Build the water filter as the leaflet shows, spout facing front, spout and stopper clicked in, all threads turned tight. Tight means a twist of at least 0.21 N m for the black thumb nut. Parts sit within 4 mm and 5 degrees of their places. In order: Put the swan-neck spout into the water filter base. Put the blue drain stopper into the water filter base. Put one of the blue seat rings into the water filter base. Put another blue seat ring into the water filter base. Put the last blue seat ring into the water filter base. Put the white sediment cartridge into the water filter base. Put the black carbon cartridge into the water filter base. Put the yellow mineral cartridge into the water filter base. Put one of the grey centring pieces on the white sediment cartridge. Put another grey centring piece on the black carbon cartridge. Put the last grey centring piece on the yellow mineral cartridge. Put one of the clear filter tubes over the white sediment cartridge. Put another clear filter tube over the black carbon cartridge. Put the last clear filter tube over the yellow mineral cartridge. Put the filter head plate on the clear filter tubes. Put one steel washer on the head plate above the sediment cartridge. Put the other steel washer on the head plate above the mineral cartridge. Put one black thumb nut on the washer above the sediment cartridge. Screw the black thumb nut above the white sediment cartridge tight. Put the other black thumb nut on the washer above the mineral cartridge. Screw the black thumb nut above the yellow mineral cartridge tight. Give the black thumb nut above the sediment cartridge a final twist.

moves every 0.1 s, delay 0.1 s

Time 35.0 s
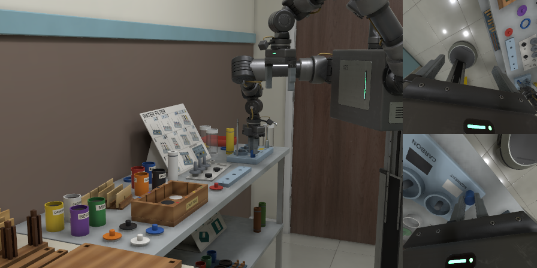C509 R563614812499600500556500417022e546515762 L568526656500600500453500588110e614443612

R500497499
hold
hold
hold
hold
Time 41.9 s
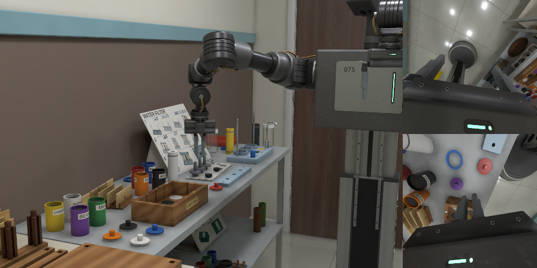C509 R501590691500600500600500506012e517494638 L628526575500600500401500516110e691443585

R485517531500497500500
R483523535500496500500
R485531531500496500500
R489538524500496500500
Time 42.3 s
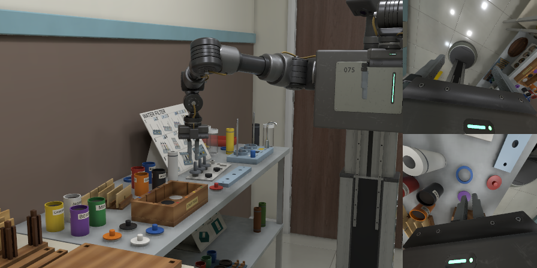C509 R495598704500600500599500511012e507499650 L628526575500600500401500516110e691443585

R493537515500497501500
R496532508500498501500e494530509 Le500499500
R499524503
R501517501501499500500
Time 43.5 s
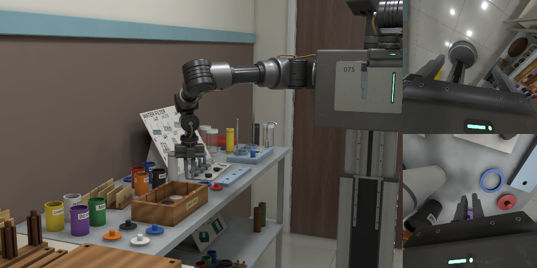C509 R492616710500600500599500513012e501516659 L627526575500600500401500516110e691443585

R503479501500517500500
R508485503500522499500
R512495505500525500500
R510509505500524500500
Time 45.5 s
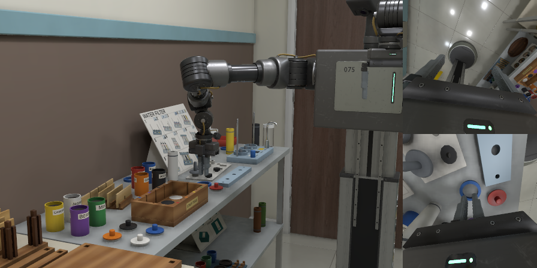C509 R506615716499600500590500456012e499514665 L628526575500600500401500516110e691443585

R501502500
hold
hold
R500506500
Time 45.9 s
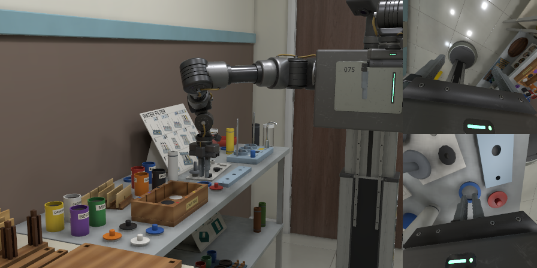C509 R506617716500600500590500456012e499516665 L628526575500600500401500516110e691443585

R500513500
R500518500
R500517500
R500511500
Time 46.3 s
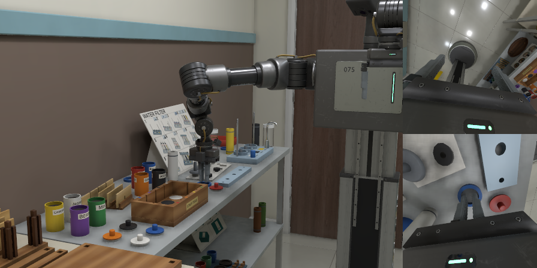C509 R506623716500600500590500456012e499519666 L627526575500600500401500516110e691443585

R500505499500500500511
hold
hold
hold
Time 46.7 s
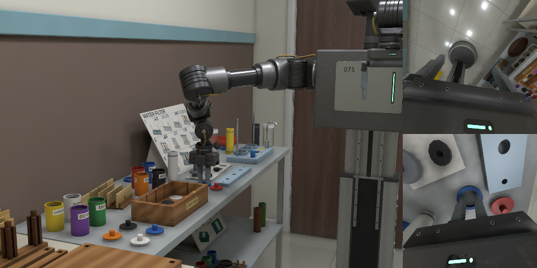C509 R506625716500600500590500456020e499522666 L628526575500600500401500516110e691443585

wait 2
R501493500
R501485500
R500475500
R499465500
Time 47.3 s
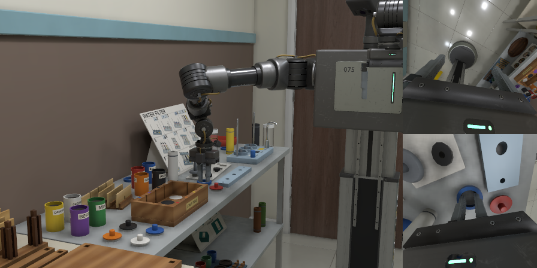C509 R506622716500600500590500456020e499519666 L627526575500600500401501516110e691443585

R497455500
R496449499
R494447498
R491447498e510457491
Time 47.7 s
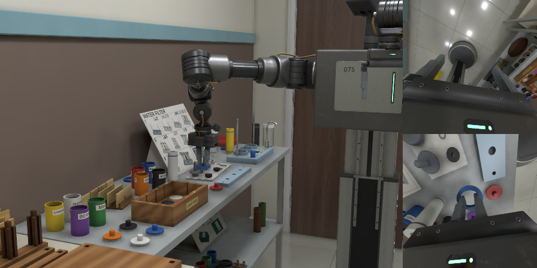C509 R505604716500600500590500456020e500506663 L627526575500600500401501516110e691443585

R488448497500500499500e514447495
R487448497e517448496
R487454497e516461495
R487460498
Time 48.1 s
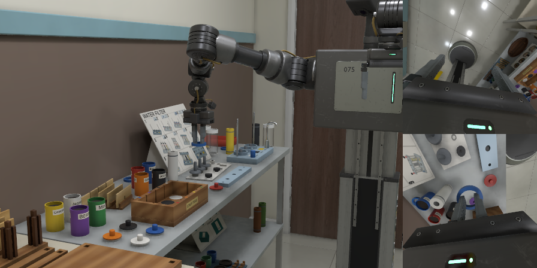C509 R500582715500600500590500456020e506486660 L627526575500600500401501516110e691443585

R488471498
R491482498
R495491499
R498497500
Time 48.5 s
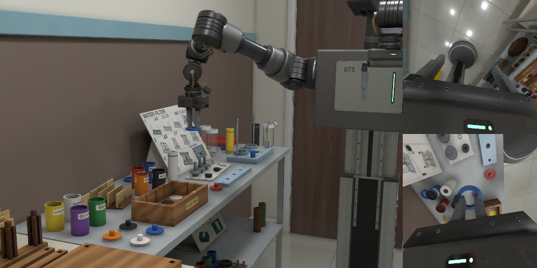C509 R495568714500600500590500456020e510477659 L628526575500600500401500516110e691443585

hold
hold
hold
B494500497
B484500492
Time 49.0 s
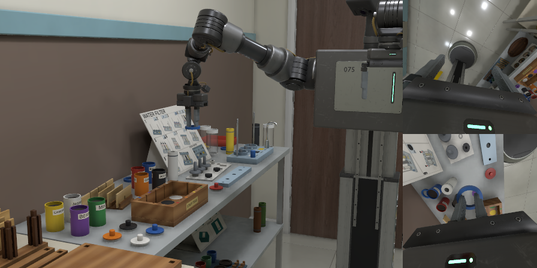C509 R495568714500600500590500456020e511476659 L628526575500600500401500516110e691443585

B473500485
B463501479
B453501474
R501500504 L501498504 B445501471
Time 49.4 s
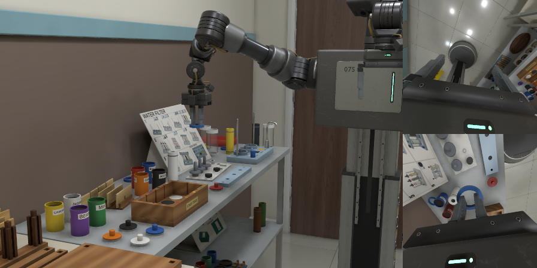C509 R500568729501600500588500453020e514477674 L627527585501600500402500519110e691443593

B439502468
R502499501 B436502464
B434502465
B434502466
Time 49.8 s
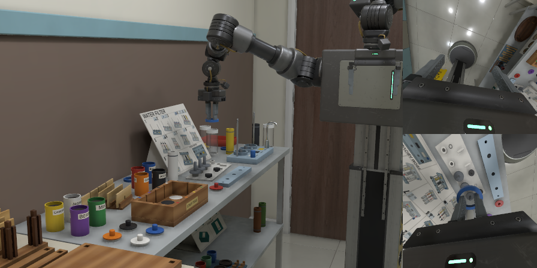C509 R517568767501600500583500445020e525477711 L629526612500600500404501529110e693443613

B436502466
B440502468
B447502472
B455501476
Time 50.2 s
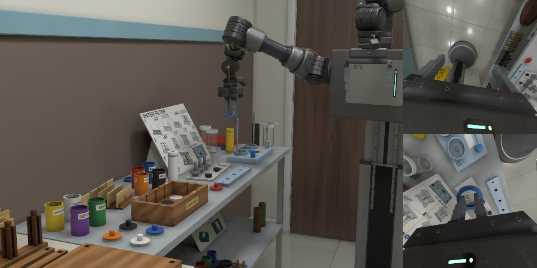C509 R539568806500600500577499436020e540477749 L634526640500600499408500539110e698443634

B464501482
R498500495 B474501487
B486500493
R498500497
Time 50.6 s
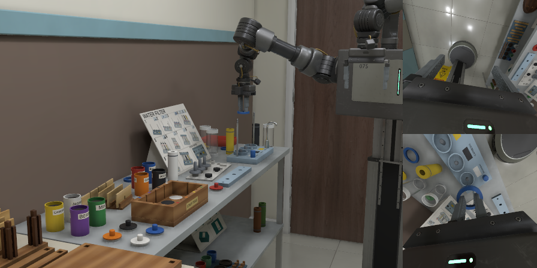C509 R553568828500600499573500432020e552477770 L639526656500600499410500544110e702443646

L498502496
hold
hold
hold
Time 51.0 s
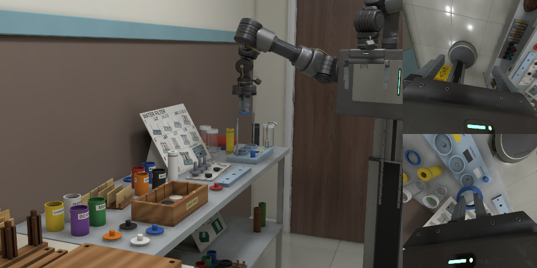C509 R553568828500600500573500432020e552477771 L639527656500600500410500544110e702443647

hold
hold
hold
hold
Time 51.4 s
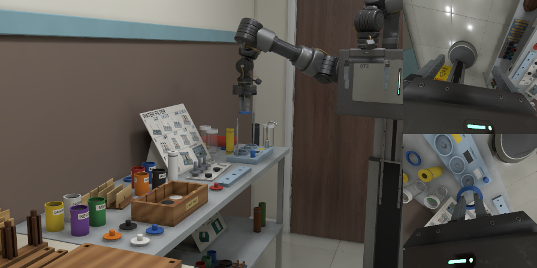C509 R554568829500600500573500431020e552477771 L639526657500600500410500544110e702443647

hold
hold
R500506501
R498513500
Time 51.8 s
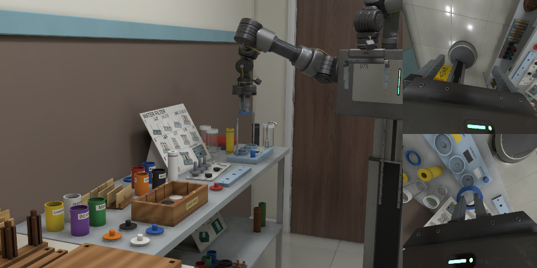C509 R554568828500600500573500431020e552477771 L639526656500600500410500544110e702443647

R496523499500499500500
R495533499
R495542501500499501500 L500500500
R496548502500499501500
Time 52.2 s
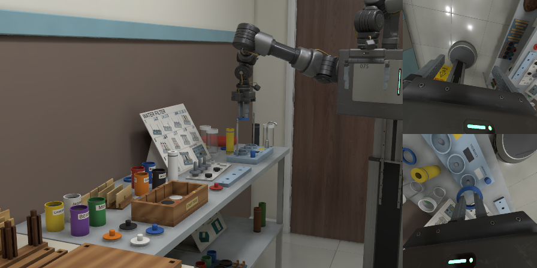C509 R552577828501600500573499432020e549483772 L639526656500600500410500544110e702443647

R497550501500498500500
R497550500
R497544500
R499537500500499501500
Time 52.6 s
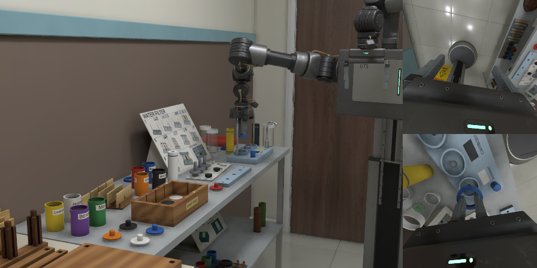C509 R551599829500600500575499434020e545498777 L639526657500600500410500544110e702443647

R500527500
R500518500
R500508500
R500502500
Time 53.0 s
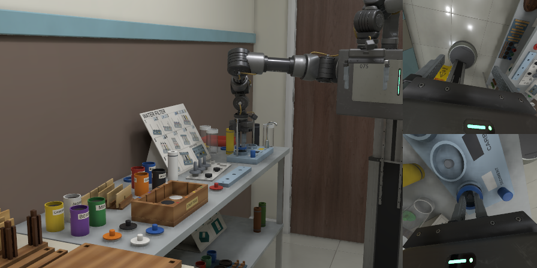C509 R550611829500600499575500434020e543507779 L639526656500600500410500544110e702443647

hold
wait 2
R500501499
R500502499501500500500
R500504499
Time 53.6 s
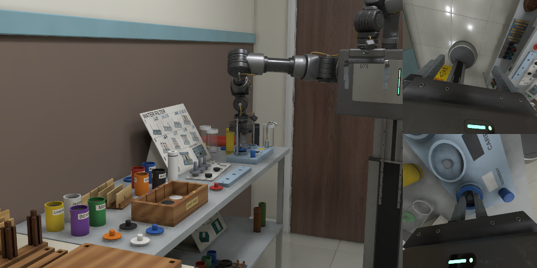C509 R550612829500600499575500434020e543508779 L639526656500600500410500544110e702443647

R500505500
R500505500
R501505500
R501506500
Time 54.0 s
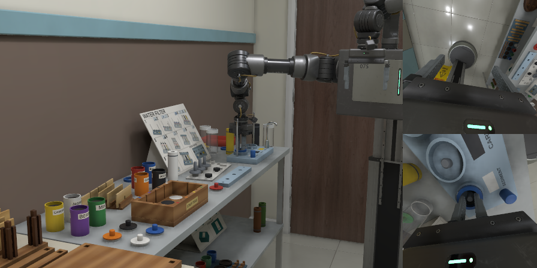C509 R550614828500600500575501434020e543510779 L639526656500600500410500544110e702443647

R501506500
R500505500
R500505500
R500504500
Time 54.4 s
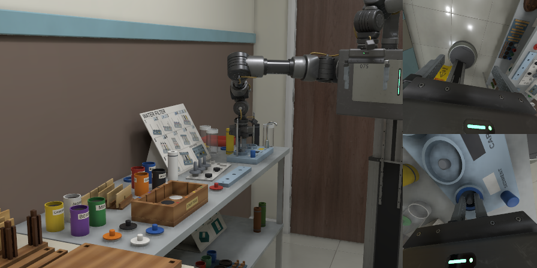C509 R550617828500600500575500434020e543512779 L639526656500600500410500544110e702443647

hold
hold
R500500500500500500497
hold
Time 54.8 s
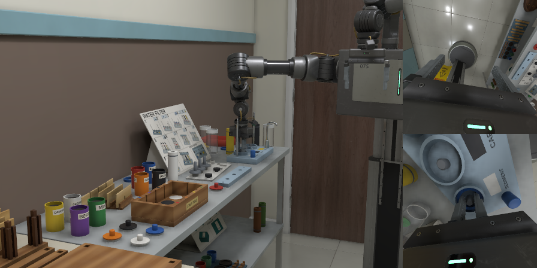C509 R550618828500600500575500434020e543512779 L639526656500600500410500544110e702443647

hold
hold
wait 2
R500493500
R500485500e501486501
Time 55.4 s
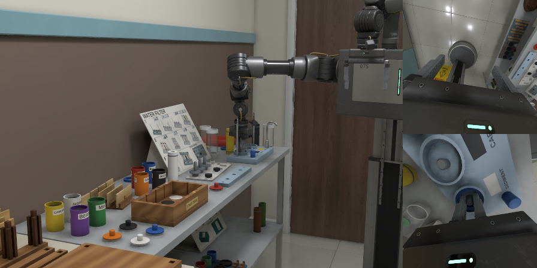C509 R550618828500600500575500434017e543512779 L639526656500600500410500544110e702443647

R500474501499499499500
R500465504500499499495
R498457511500497500500
R496454520500495500500
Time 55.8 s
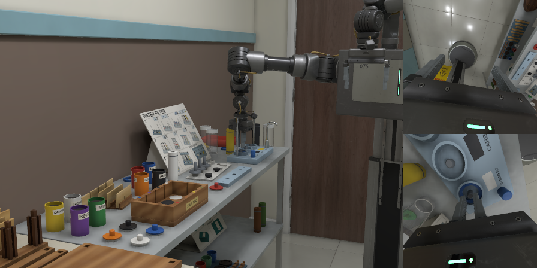C509 R550608829500600500576500435017e544504779 L639526656500600500410501544110e702443647

R494458531500494500500
R492466539500494500500
R490474546499494500500
R489482550499493500500
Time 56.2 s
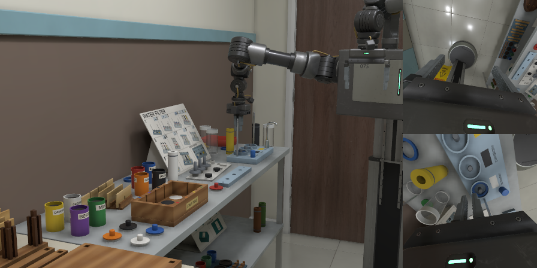C509 R547590841500600500581500441012e545494786 L639526656500600500410500544110e702443647

R488491552500493500500
R488498553500494500500e511496552
R488505553500494500500e514500555
R489512551501494501500e515511554 L501500500
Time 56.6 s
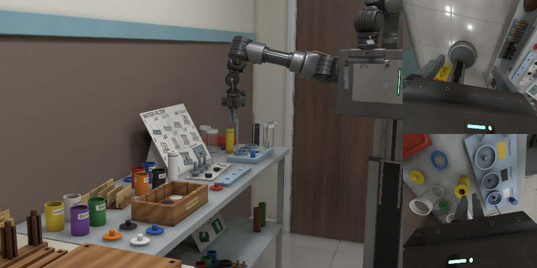C509 R542585863501600499586499450012e548493807 L639526656500600500410500544110e702443647

R489522549501493501500
R490530544501493501500
R491538537500494501500
R493543530500494501500
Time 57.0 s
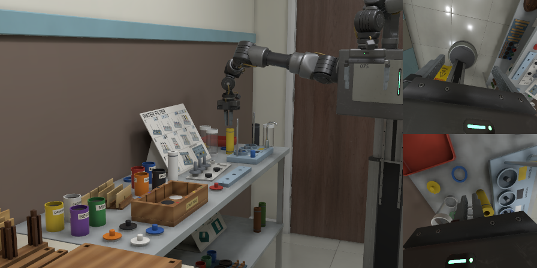C509 R538593883501600500591499458012e555501829 L639526656500600500410500544110e702443647

R495543519
R497539510501498501500
R499530503
R500520500
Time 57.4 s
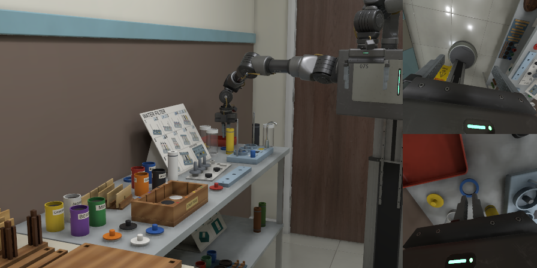C509 R535611892501600499593499464012e563513843 L639526657500600500410500544110e702443647

R500510499
hold
hold
hold
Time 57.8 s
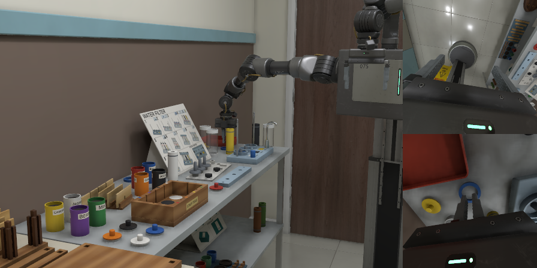C509 R535617892500600500593500464012e564516844 L639526656500600500410500544110e702443647

R499506499
R499513499
R500517500
R500517500
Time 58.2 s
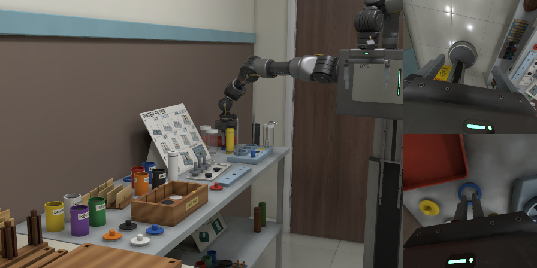C509 R535620892500600500593500464012e564517845 L639526656500600500410500544110e702443647

R500512500
R501506500500499500511
hold
hold
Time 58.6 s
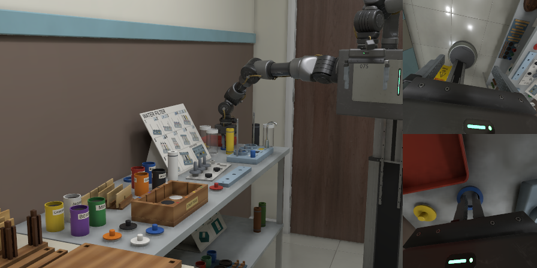C509 R535625892500600500594500465016e566519847 L639526656500600500410500544110e702443647

hold
hold
hold
R500492500
R500484499500501500500
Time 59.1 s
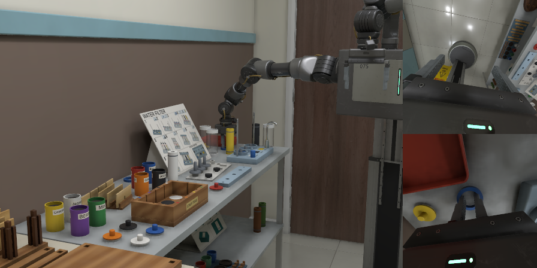C509 R535625892500600500594500465020e566519847 L639526656500600500410500544110e702443647

R503473496500505500500
R508465493500509500500
R515457487500514500500
R521454481500519500500
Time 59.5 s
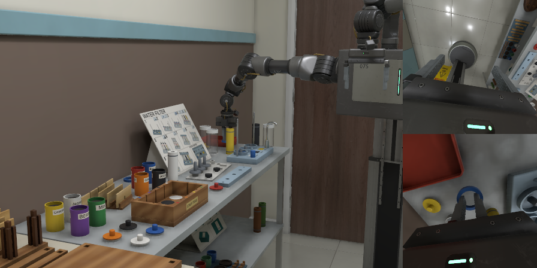C509 R537612890500600500590500456020e562513841 L639526657500600500410501544110e702443647

R526456476500521500500
R530460473499521500500
R534466470499520500500e490471469
R537471468499520499500
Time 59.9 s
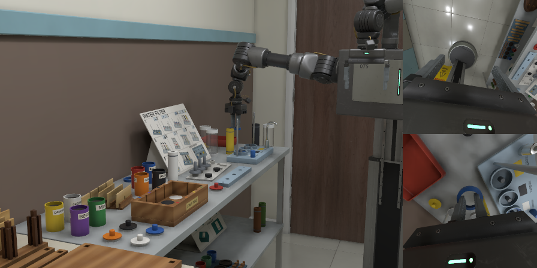C509 R549594880499600501573501432020e554500826 L639527656500600500410501544110e702443647

R539481465499520499500
R538495467500519499500
R526520478500513499500
R511543490499506499500
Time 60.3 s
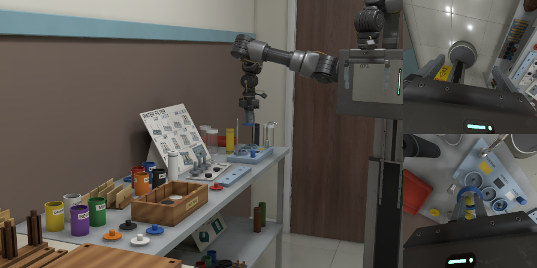C509 R564589867499600501551501414020e551492814 L639526656500600500410500544110e702443647

R503551498
R500545501
R501532500
R501520498
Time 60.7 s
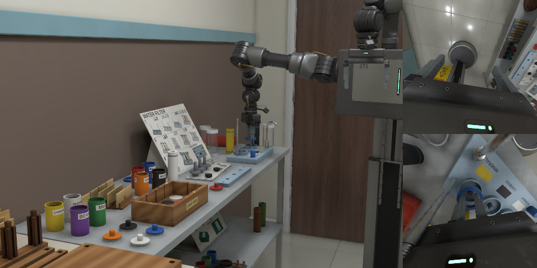C509 R565609866500600499549499413020e551499819 L639526657500600499410501544110e702443647

R501509498
hold
hold
hold
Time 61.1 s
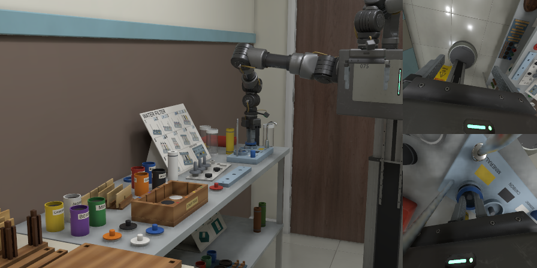C509 R565612865500600500549500413020e551502821 L639526656500600500410500544110e702443647

hold
R501499500 L500500500
R501500500
R501501500
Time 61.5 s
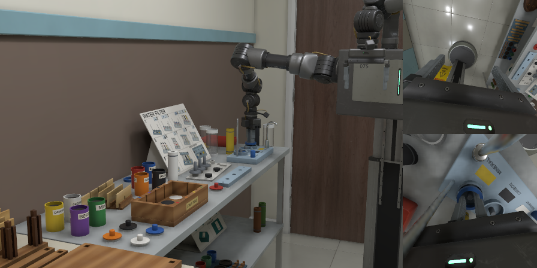C509 R566612865500600500549500413020e551502821 L639526656500600500410500544110e702443647

R500503500
R500505500
R500505500
R500505500 L501500499
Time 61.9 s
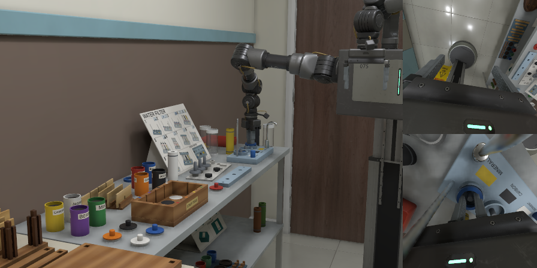C509 R566614866500600500549500413020e552502822 L639526657500600500410500544110e702443647

R500505500
R501505500
R501506499
R500506499
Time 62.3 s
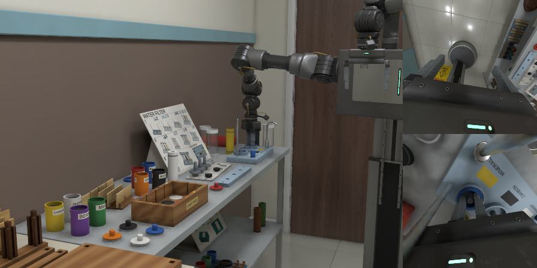C509 R566616866500600500549500413020e552504823 L639526656500600500410500544110e702443647

R500505500
hold
hold
hold
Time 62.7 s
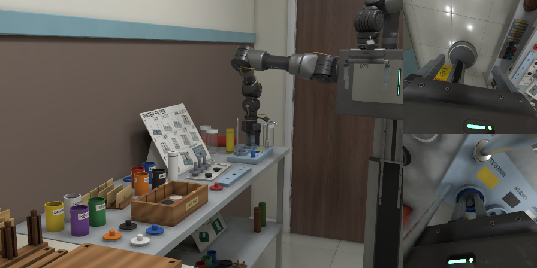C509 R566618865500600500549500413020e552504824 L639526656500600500410500544110e702443647

R500500500500500500497
hold
hold
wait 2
R500494500
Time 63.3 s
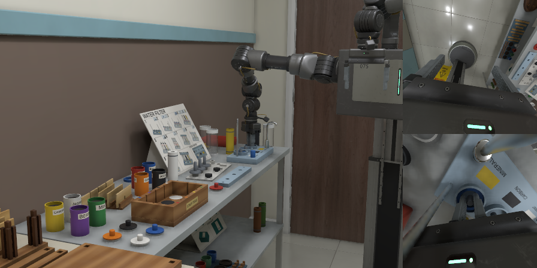C509 R566618865500600500549500413017e552504824 L639526656500600500410500544110e702443647

R500486500
R500475500
R501465500501500500495
R501456500501500499500
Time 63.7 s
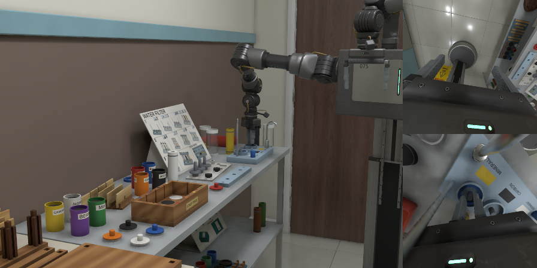C509 R566610866500600500549500413017e551502821 L639526656500600500410501544110e702443647

R500451499501498498500
R495450494502490497500
R488453487502482497500
R478466478502477497500
